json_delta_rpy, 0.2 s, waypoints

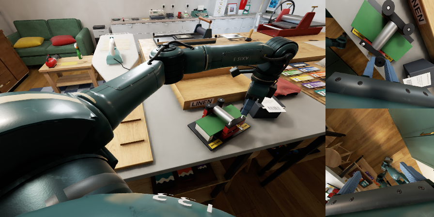R 319 -362 1093, -2 0 -100, -85 -53 2, 110. L 574 70 980, -2 0 -100, 99 13 -2, 27. Base. Head 41 42. Camera 92 55 1320, 56 49 -67, 66 -75 0

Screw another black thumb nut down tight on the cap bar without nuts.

{"right": {"position": {"x": -0.2, "y": 0.6, "z": 0.1}}, "left": {"position": {"x": 2.5, "y": -4.3, "z": 0.0}, "rotation": {"roll": -0.4, "pitch": -0.4, "yaw": 1.9}, "grip": 0.09}}
